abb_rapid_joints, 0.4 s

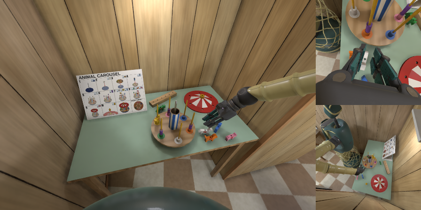R joints 144 43 8 120 -14 -31 86, 605 -261 118, 1 55 -84, 100 -2 0, 24. Torso joints 581. Base. Head 3 43. Camera 133 2 674, 73 3 -68, 5 -100 0
MoveAbsJ [144.0,43.2,7.7,120.5,-14.3,-31.1,86.2], vmax, fine, tool0;
g_MoveTo 23.6;
Set_torso [580.5];
Set_base [0.0,0.0,0.0];
Set_head [2.7,42.9];

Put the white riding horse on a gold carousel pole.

MoveAbsJ [143.3,43.3,7.7,120.7,-14.5,-29.7,86.7], vmax, fine, tool0;
Set_base [-0.1,0.0,0.0];
Set_head [2.8,43.0];
